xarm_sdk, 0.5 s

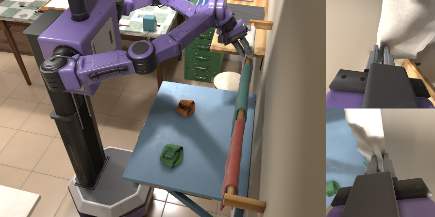R 673 110 1167, 61 0 -80, 80 0 61, 16. L 665 289 1157, 97 0 -23, -23 -1 -97, 15. Base. Camera 648 -963 1865, -21 69 -70, 97 26 -3
right.set_servo_cartesian([673.2, 109.8, 1166.7, 142.7, -0.1, 90.1])
right.set_gripper_position(145)
left.set_servo_cartesian([665.0, 289.2, 1156.6, -103.2, -0.3, -90.0])
left.set_gripper_position(133)
base.move(0.0, 0.0, 0.0)

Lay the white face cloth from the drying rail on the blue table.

right.set_servo_cartesian([670.7, 109.4, 1169.9, 142.8, -0.1, 90.1])
right.set_gripper_position(98)
left.set_servo_cartesian([660.7, 288.8, 1157.6, -103.1, -0.3, -90.1])
left.set_gripper_position(84)
base.move(0.1, 0.0, 0.0)
